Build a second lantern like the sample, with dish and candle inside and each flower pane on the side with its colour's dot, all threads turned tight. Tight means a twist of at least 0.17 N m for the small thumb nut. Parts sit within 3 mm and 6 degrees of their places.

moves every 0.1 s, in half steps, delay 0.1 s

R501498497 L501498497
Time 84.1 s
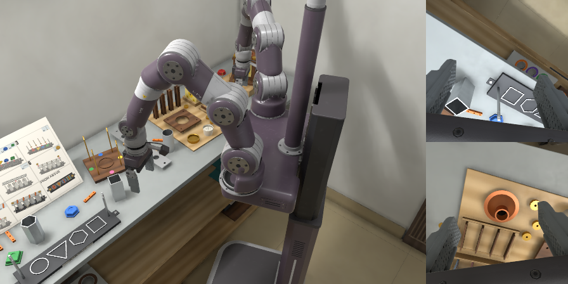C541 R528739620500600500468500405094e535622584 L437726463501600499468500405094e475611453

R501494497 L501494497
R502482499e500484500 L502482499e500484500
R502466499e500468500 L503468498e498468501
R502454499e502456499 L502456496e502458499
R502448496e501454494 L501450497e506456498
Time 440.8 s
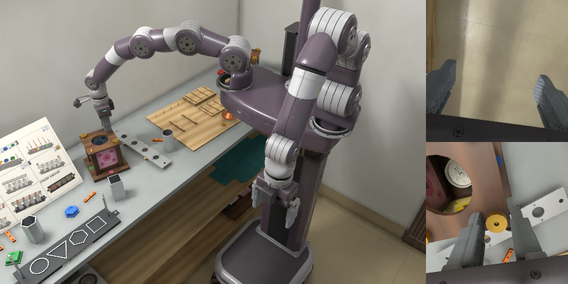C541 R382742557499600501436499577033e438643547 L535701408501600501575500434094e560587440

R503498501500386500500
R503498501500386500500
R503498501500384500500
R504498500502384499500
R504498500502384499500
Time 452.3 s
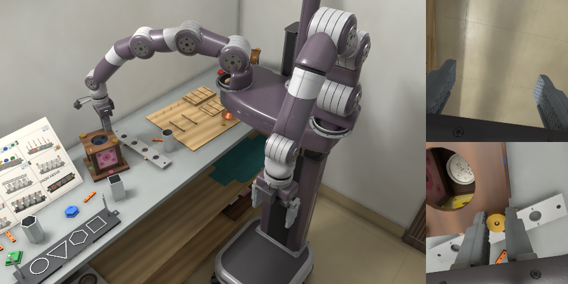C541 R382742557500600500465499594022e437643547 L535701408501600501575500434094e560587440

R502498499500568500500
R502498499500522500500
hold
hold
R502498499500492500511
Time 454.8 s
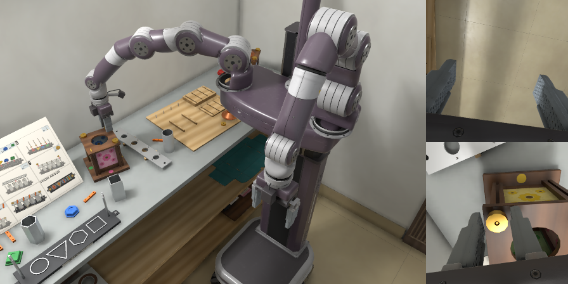C541 R382742557500600501577501436033e437643547 L535701408501600501575500434094e560587440

R502496499500384500500
R503496501500386500500
R504498500500386500500
R504498500500386500500
R502496499501386502500
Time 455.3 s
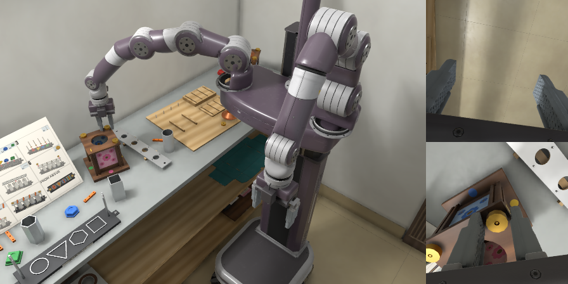C541 R382743557500600500591500541033e437643547 L535701408501600501575500434094e560587440

R502496499501386502500
R503498501500392500500
R503498501500434500500
R503498501500478500500
hold
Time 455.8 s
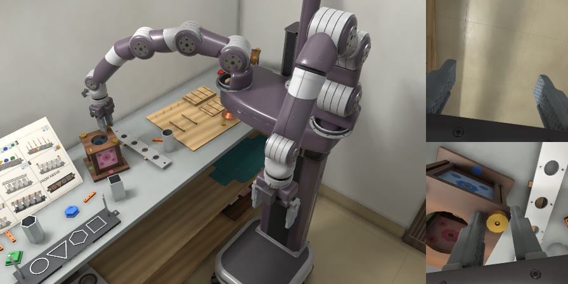C541 R382743557500600500540500592033e437643547 L535701408501600501575500434094e560587440

hold
R503496501500550500467
R503496501500600500500
R502498499499616503500
R504498498499616503500
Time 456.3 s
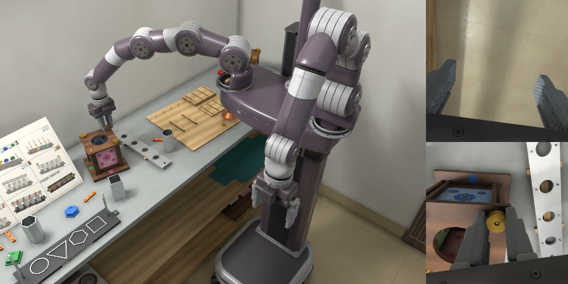C541 R382742557500600501585500553022e437643547 L535701408501600501575500434094e560587440

R504498498500616500500
R502498499500616500500
R502498499498618501500
R502498499498616501500
R502498499498616501500
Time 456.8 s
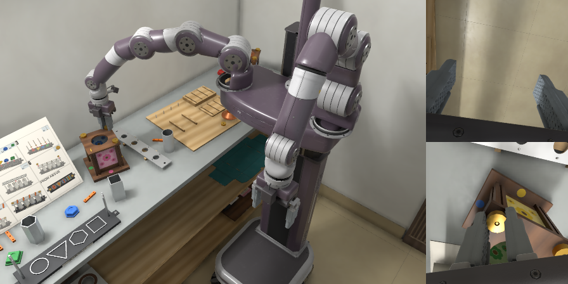C541 R382743557500600501584500446022e437643547 L535701408501600501575500434094e560587440

R502498499498614501500
R502498499499616503500
R502498499499616503500
R502498499500616500500
R502498499500616500500
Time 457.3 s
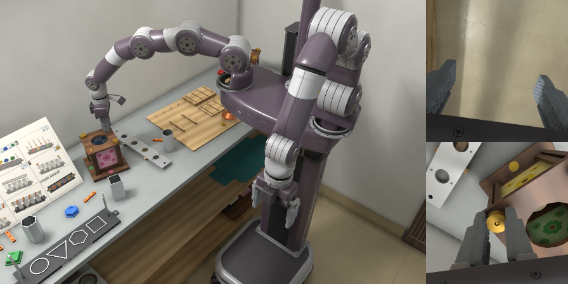C541 R382743557500600501489501401022e437643547 L535701408501600501575500434094e560587440

R502498499498616501500
R502498499499614503500
R502498499499614503500
R502498499498616501500
R502498499498618501500
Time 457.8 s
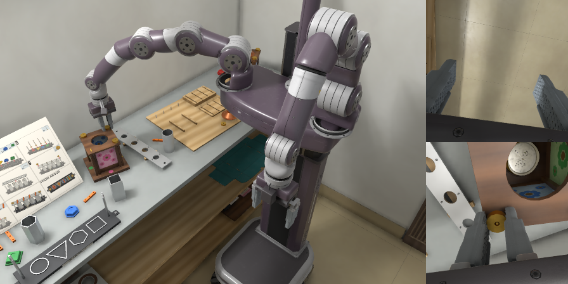C541 R382743557500600501406500466022e437643547 L535701408501600501575500434094e560587440

R503498501499616503500
R503498501501616502500
R503498501500616500500
R503498501500616500500
R503498501501614502500
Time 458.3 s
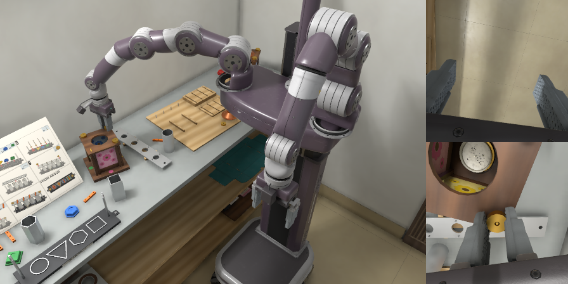C541 R382743557500600500428500569022e437644547 L535701408501600501575500434094e560587440

R503498501501616502500
R502498499501610502500
R502498499501568502500
R502496499501522502500
hold
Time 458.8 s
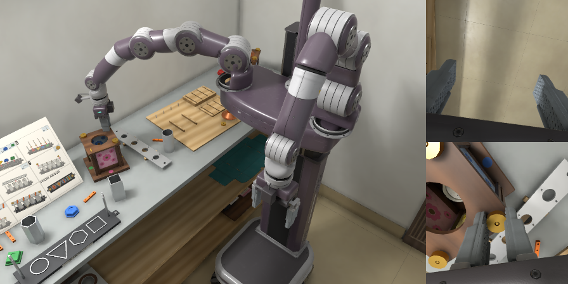C541 R382743557500600500494500600022e437643547 L535701408501600501575500434094e560587440

R503496501500500500500
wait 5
R504496500
hold
hold
R504496500500494500511
R504496500500480500500
R504496500500442500500
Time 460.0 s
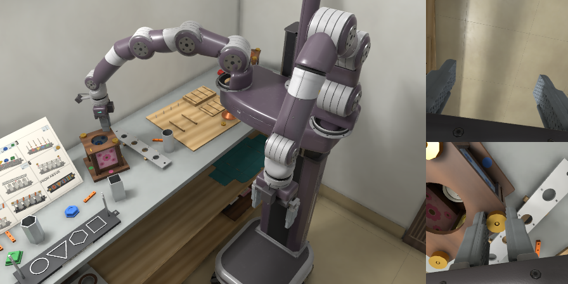C541 R382743557500600500490500600033e437643547 L535701408501600501575500434094e560587440

R503496501500404500500
R502498499500388500500
R502498499500386500500
R503498501500386500500
R503496501500386500500
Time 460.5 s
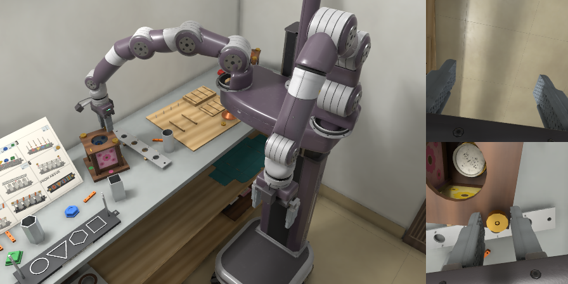C541 R382742557500600501414500551033e437643547 L535701408501600501575500434094e560587440

R504496500500386500500
R504498500500384500500
R503498501500384500500
R503498501500386500500
R502498499500386500500
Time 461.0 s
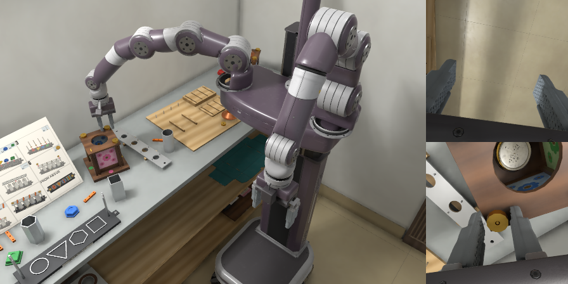C541 R382742557499600500416500446033e437643547 L535701408501600501575500434094e560587440

R504498498500386500500
R504496500502386499500
R503496501502384499500
R503498501500384500500
R503498501500386500500
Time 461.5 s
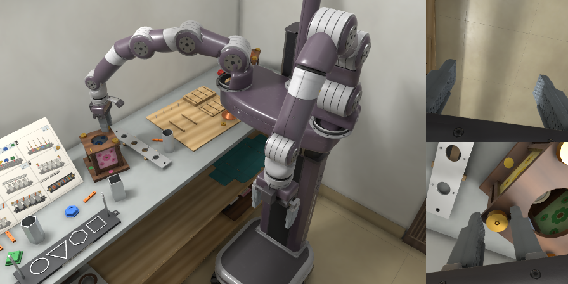C541 R382742557500600500510500401033e437643547 L535701408501600501575500434094e560587440

R503496501500384500500
R502496499500386500500
R504498498500386500500
R504498500501386502500
R503496501501384502500
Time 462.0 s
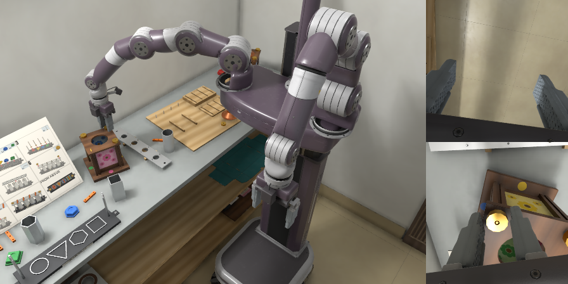C541 R383743557500600500594500465033e437643547 L535701408501600501575500434094e560587440

R503496501502386499500
R503498501502386499500
R502498499500386500500
R502496499500388500500
R503496501500392500500
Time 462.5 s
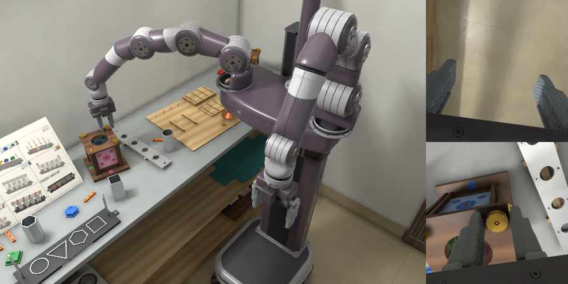C541 R382742557500600500574500568033e437643547 L535701408501600501575500434094e560587440

R504498500500434500500
R504498500
hold
hold
R503498501499512503467
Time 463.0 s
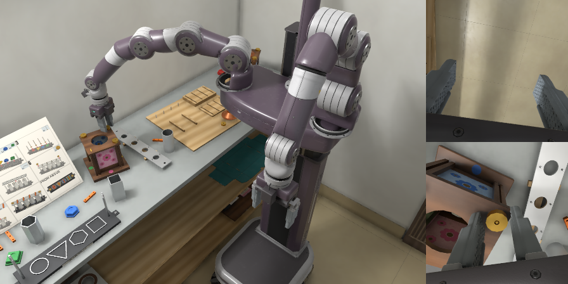C541 R383742557500600501541499591033e437643547 L535701408501600501575500434094e560587440

R503498501499524503500
R503498501500530500500
R503500501500536500500
R503500501500552500500
R503500501500568500500
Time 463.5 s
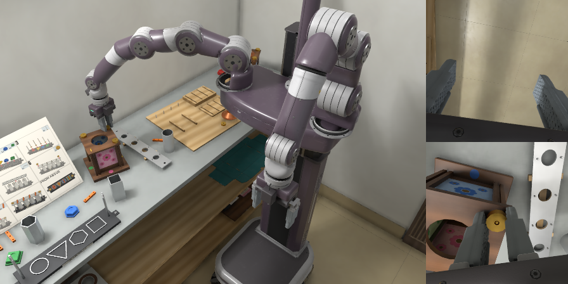C541 R382743557499600500565500576023e437643547 L535701408501600501575500434094e560587440

R503500501500574500500
R503500501500574500500
R503500501500574500500
R503500501500574500500
R503500501500576500500
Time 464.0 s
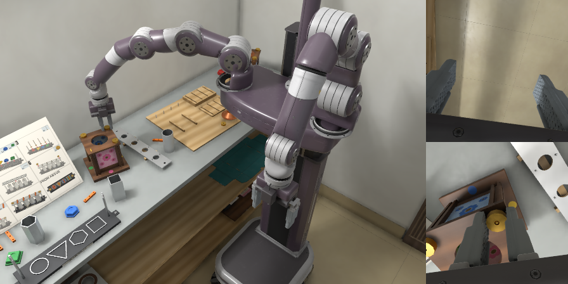C541 R382743557500600501599500517023e437643547 L535701408501600501575500434094e560587440

R503500501498576501500
R503500501498574501500
R503500501500574500500
R503500501500574500500
R503500501500574500500
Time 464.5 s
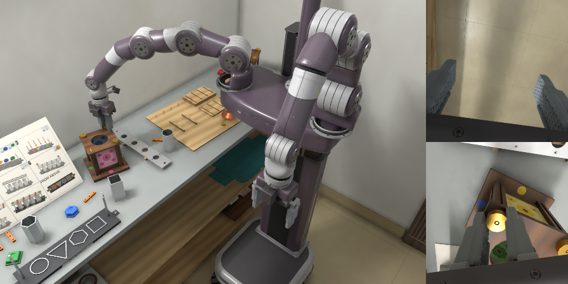C541 R382743557500600500586500448023e437643547 L535701408501600501575500434094e560587440

R503500501500576500500
R503500501500574500500
R503500501500576500500
R503500501500574500500
R503500501500574500500
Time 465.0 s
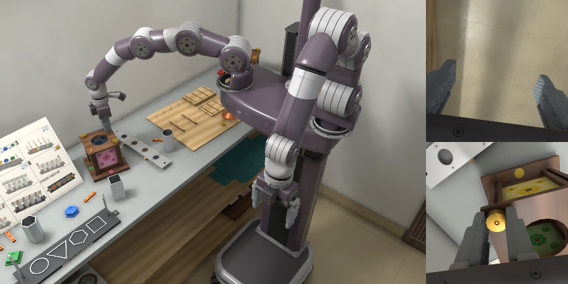C541 R382743557500600500530500405023e437643547 L535701408501600501575500434094e560587440

R503500501500574500500
R504500500500576500500
R504500500500576500500
R504500500500574500500
R503500501500574500500
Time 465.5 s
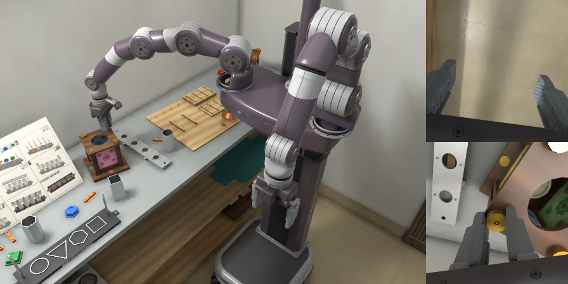C541 R382743557500600500460500409023e437643547 L535701408501600501575500434094e560587440

R503498501501572502500
R503498501501574502500
R503498501498574501500
R503498501498572501500
R503498501500556500500
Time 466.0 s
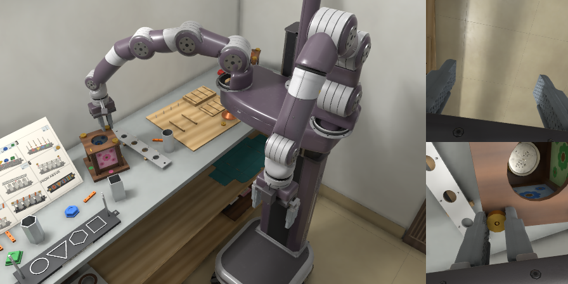C541 R382743557500600500410500456022e437643547 L535701408501600501575500434094e560587440

R503498501500486500500
hold
hold
hold
hold
R504498500500512500500
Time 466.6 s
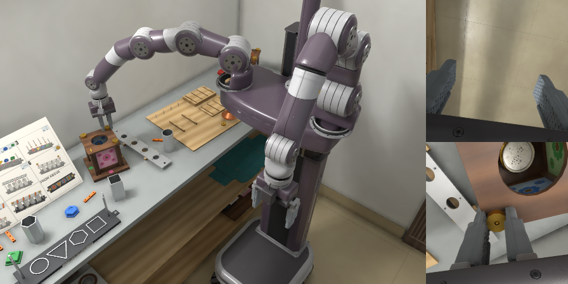C541 R382743557500600500410500457022e437643547 L535701408501600501575500434094e560587440

R504498500500524500500
R503498501500520500500
hold
hold
hold
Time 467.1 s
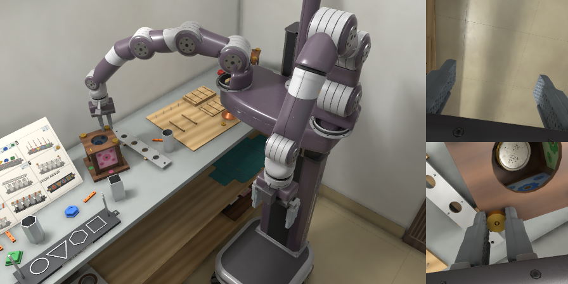C541 R382743557500600500406500467022e437644547 L535701408501600501575500434094e560587440

hold
R503498501500502500515
hold
hold
hold
R504488498
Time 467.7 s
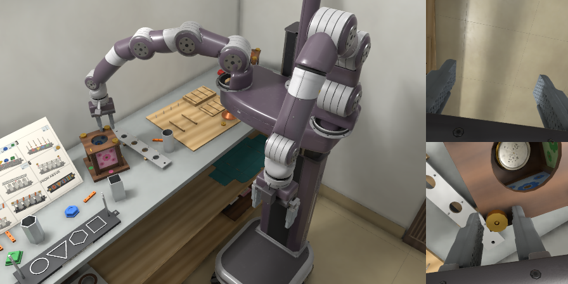C541 R382743557500600500405500468037e437644547 L535701408501600501575500434094e560587440

R504472498
R521460508500492500500
R552458521500478500500
R581466534500464500500
R603482544500454500500
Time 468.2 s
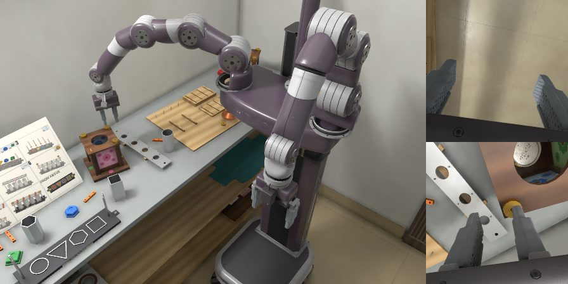C541 R392734561499600500412499453037e442629550 L535701408501600501575500434094e560587440

R612494548500450500500
R615498549501448497500
R612498548501448497500
R612498548501448497500
R612498548501448497500
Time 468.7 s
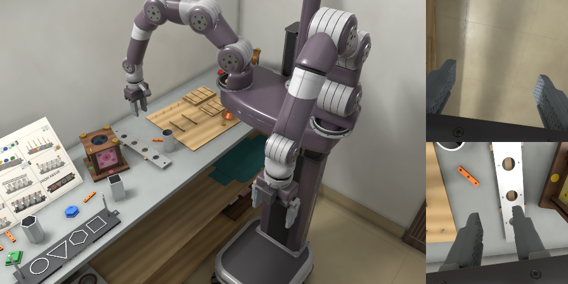C541 R422734574499600500444499417037e454616561 L535701408501600501575500434094e560587440

R614498548501448497500
R614498548501448497500
R615500549502448499500
R612500548502448499500
R611498547501448497500
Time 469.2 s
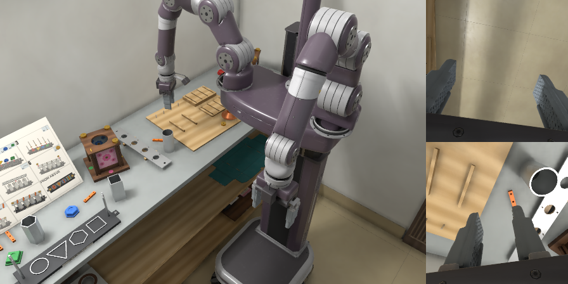C541 R452734588499600500491500400037e469610574 L535701408501600501575500434094e560587440

R612498548501448497500
R612498548501448497500
R606500545501450497500
R600500543502454499500
R583498534500464500500
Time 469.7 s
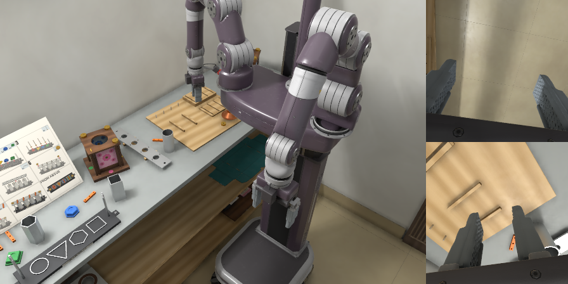C541 R481734600499600500538500407037e488609587 L535701408501600501575500434094e560587440

R558498523501474497500
R536500514501484497500e525502506 Le499500498
R516500506
hold
hold
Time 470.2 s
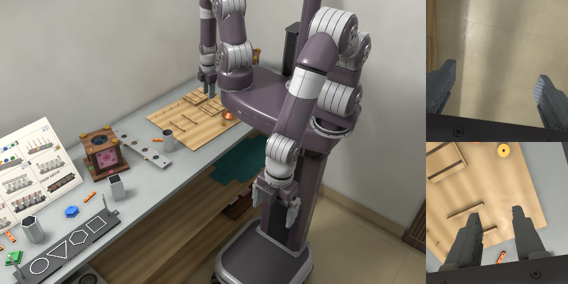C541 R490734604500600500549500413037e495609589 L535701408501600501575500434094e560587440

R502500499
hold
hold
R501500497
R498502496
hold
